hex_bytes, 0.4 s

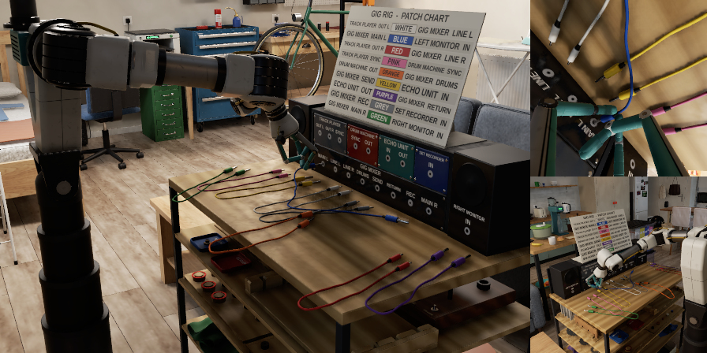R 106 553 1705, 38 90 21, -75 17 65, 28, tips 0 -10 175, -38 -22 122, -7 5 173. Base. Camera 569, -1 31 95, 100 2 0

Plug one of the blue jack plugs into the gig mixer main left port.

7B07E282F800800800DAC800800800800800800800800800800800800
